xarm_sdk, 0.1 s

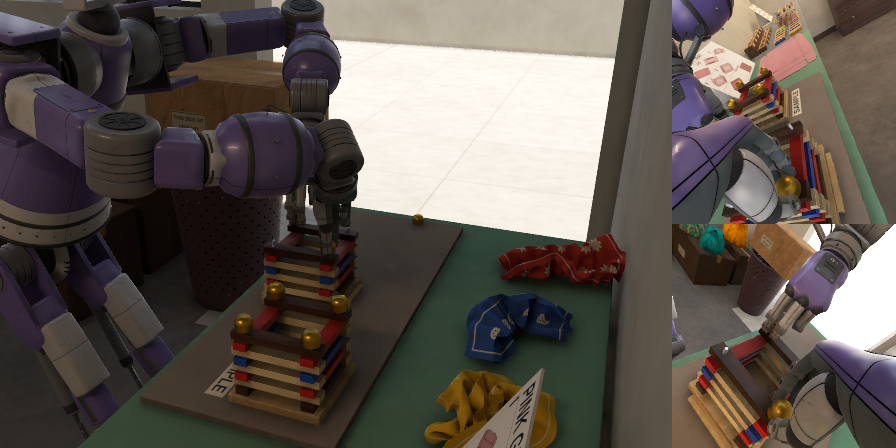R 517 -25 142, 0 -1 -100, -34 94 -1, 18, tips 16 32 124, 23 65 125, 5 64 124, -11 43 56. L 416 78 141, 0 1 -100, -34 94 1, 18, tips 16 -31 124, 24 -64 125, 7 -63 125, -10 -43 55. Base. Camera 922 -1007 634, -34 85 -39, 93 37 1
right.set_servo_cartesian([517.3, -25.1, 141.5, -179.6, 0.1, -160.0])
right.set_gripper_position(155)
right.move_thumb(15.9, 32.0, 123.7)
right.move_index(23.0, 65.1, 125.4)
right.move_middle(5.3, 64.0, 124.0)
right.move_ring(-10.7, 43.2, 55.7)
left.set_servo_cartesian([415.7, 78.0, 141.0, 179.7, 0.0, -160.2])
left.set_gripper_position(155)
left.move_thumb(15.8, -31.2, 123.7)
left.move_index(24.4, -63.9, 125.0)
left.move_middle(6.7, -63.5, 124.9)
left.move_ring(-9.9, -43.2, 55.4)
base.move(0.0, 0.0, 0.0)

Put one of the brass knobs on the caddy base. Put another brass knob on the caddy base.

right.set_servo_cartesian([516.8, -25.5, 141.5, -179.6, 0.1, -178.9])
right.set_gripper_position(27)
right.move_thumb(19.0, 55.4, 114.6)
right.move_index(21.2, 51.1, 121.1)
right.move_middle(5.3, 52.7, 119.4)
right.move_ring(-10.8, 43.3, 55.7)
left.set_servo_cartesian([416.2, 78.3, 140.9, 179.7, -0.1, -178.9])
left.set_gripper_position(27)
left.move_thumb(18.4, -54.6, 114.9)
left.move_index(21.8, -49.4, 120.1)
left.move_middle(5.9, -53.0, 120.9)
left.move_ring(-9.8, -42.8, 55.8)
base.move(-0.1, 0.1, 0.0)
